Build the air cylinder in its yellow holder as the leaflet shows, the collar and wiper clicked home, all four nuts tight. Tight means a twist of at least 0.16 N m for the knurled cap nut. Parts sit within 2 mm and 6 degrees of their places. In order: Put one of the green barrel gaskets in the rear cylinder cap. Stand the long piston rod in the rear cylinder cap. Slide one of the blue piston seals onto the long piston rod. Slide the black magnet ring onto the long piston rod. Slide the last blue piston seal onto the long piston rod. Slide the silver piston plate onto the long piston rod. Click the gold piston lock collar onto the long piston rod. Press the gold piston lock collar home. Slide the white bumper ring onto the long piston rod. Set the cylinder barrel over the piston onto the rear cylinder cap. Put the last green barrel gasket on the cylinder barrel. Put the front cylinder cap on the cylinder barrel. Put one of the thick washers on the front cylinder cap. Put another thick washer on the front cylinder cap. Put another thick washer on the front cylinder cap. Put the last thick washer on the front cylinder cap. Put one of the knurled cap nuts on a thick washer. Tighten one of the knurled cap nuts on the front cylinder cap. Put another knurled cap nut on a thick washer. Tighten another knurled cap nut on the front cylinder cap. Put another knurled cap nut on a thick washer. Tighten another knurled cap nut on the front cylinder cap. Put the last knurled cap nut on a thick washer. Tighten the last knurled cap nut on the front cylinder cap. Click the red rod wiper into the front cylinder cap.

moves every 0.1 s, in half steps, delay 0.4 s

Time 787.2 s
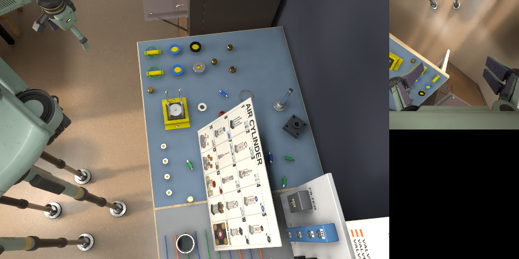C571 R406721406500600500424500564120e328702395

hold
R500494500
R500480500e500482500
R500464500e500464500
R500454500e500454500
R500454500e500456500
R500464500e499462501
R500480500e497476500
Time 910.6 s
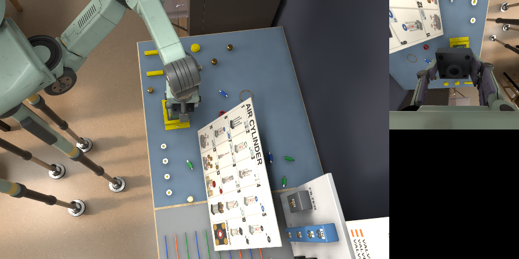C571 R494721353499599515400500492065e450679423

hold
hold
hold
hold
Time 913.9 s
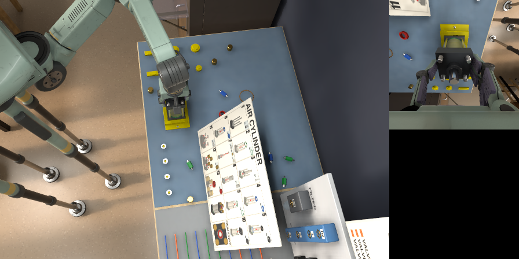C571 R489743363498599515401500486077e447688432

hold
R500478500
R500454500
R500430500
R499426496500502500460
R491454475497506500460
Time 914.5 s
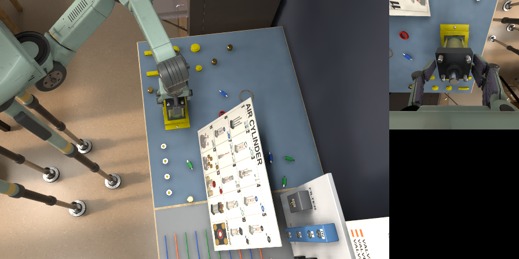C571 R489742363498599515401500486078e447687432

R484496451494510500460
R477534432492514500463
R476552425489518500500
R476556425489518500500
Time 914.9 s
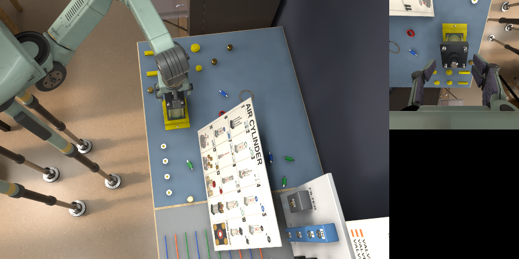C571 R489728361499599514401500487071e445682429

R476556425489518500500
R474562427489516500500
R477568432492516500500
R483576449493512501500
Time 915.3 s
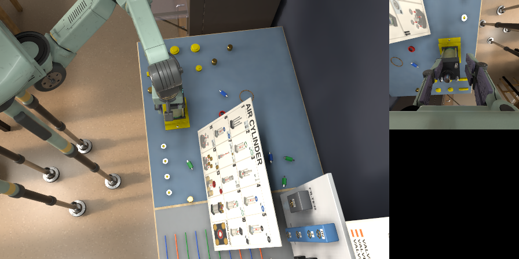C571 R485736348500600509400500497041e451686425

R489578466494508500500
R494566483
R497550494497502500500
R499526499
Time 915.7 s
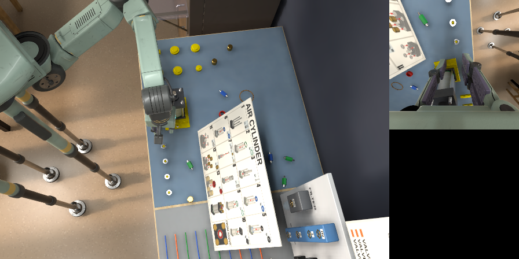C571 R480751332500600502400500510034e458693419

hold
hold
hold
R501520501
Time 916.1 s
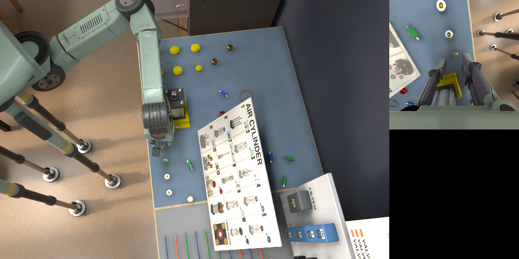C571 R479762330500600501401500512034e461698418

R503540503
R501548501
R501540501500500500478
R500526500
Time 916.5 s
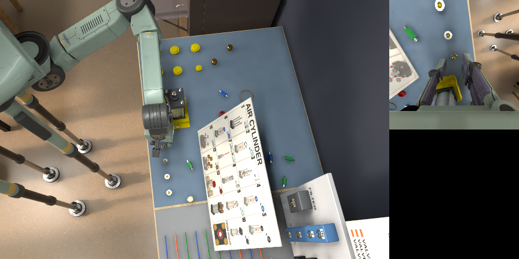C571 R479764330500600500401500512034e461698418

hold
hold
R500500500
hold
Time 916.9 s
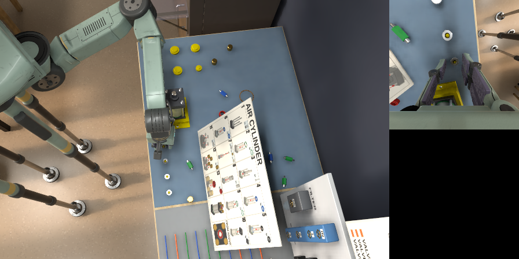C571 R479772330500600500401500512030e462702418

hold
R500488500
R500472500
R500446503
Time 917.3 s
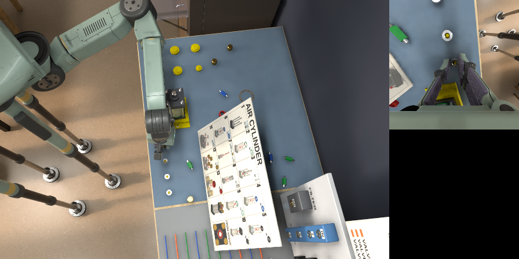C571 R479772330500600500401500512017e462702418

R501424507
R504408516500502500500
R506406525500504500500
R507412538500506500500
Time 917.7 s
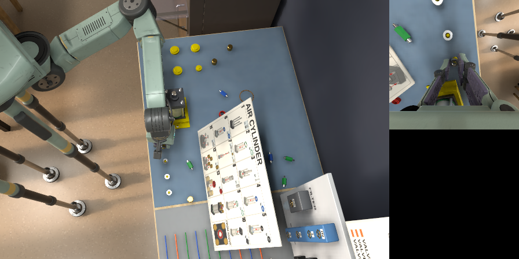C571 R479766330500600500401500512017e461700419

R510416549501508501500
R513426561501510501500
R516436569501510501500
R517442576500510500500
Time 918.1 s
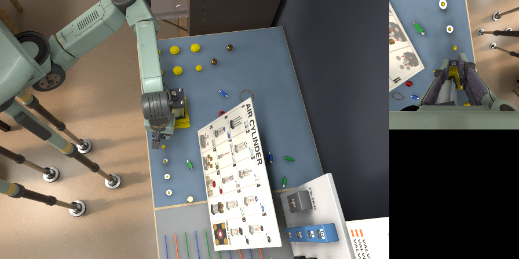C571 R480745337501600500401501515017e456692423

R514454571500510500500
R512484551501508501500
R506514525
R503522508503502500500
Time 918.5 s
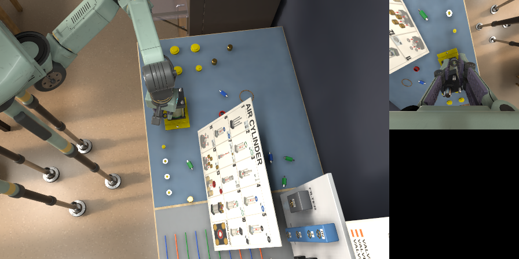C571 R483733349500600499402500522017e449689431

R500510503
hold
hold
R501504501
